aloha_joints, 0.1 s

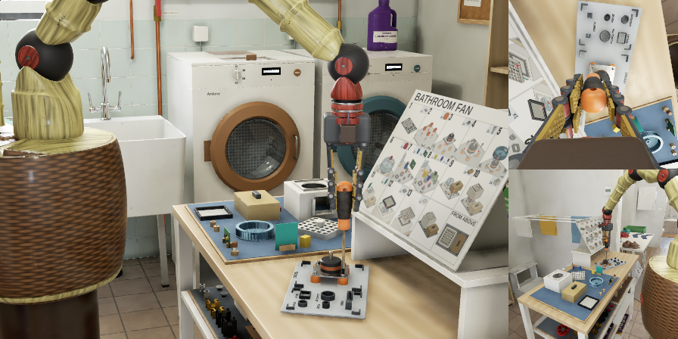R joints 58 39 25 65 0 50 73, 409 -603 194, 0 0 -100, -76 65 0, 31. Torso joints 396. Base. Camera -640 -1631 616, 60 76 -24, 78 -62 0
[1.011, 0.674, 0.440, 1.139, 0.000, 0.880, 1.269, 0.23, 0.396, 0.000, 0.000, 0.000]

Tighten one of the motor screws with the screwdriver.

[1.009, 0.666, 0.448, 1.151, 0.002, 0.862, 1.775, 0.16, 0.396, 0.000, 0.000, 0.000]
